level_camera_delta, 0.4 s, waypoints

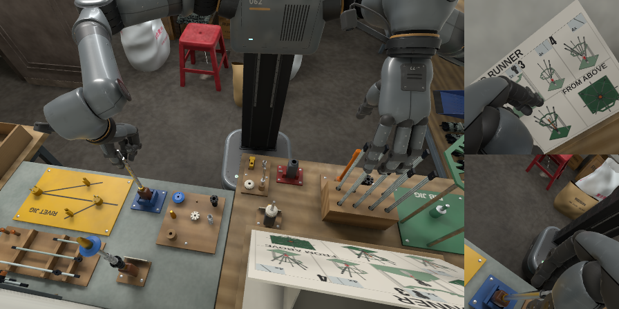R -284 535 366, -3 96 -26, 17 26 95, 15, tips 16 31 124, 25 63 124, 6 63 124, -13 40 67. L 234 349 280, 0 100 0, 8 0 100, 96, tips 17 13 122, 29 -106 123, 6 -107 125, -18 -107 121. Base. Camera 778, -1 82 58, 100 1 0

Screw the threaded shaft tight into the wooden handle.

R500500500500500500488t500508500i500496500m500494500r500500500 L500500500 B500500500
